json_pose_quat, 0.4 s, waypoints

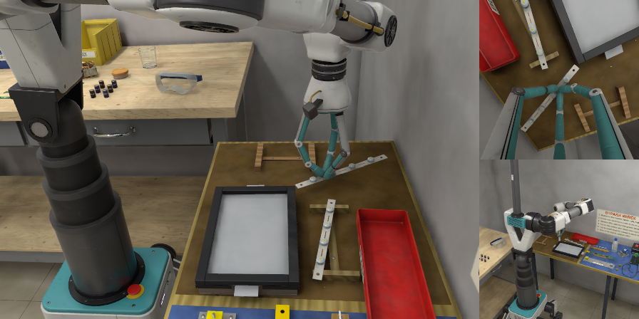R 551 -40 748, 0 0 -100, -57 82 0, 4, tips 0 -9 199, 4 3 198, -8 7 199. Camera 483 -774 1234, -12 84 -52, 99 9 -7
{"arm": {"position": [0.551, -0.040, 0.748], "rotation": [0.002, 0.299, -0.954, 0.001], "gripper": 0.004, "thumb": [0.000, -0.009, 0.199], "index": [0.004, 0.003, 0.198], "middle": [-0.008, 0.007, 0.199]}}

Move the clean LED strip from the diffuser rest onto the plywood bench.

{"arm": {"position": [0.554, -0.045, 0.724], "rotation": [0.001, 0.285, -0.959, 0.003], "gripper": 0.000, "thumb": [0.000, -0.005, 0.198], "middle": [-0.005, 0.002, 0.198]}}
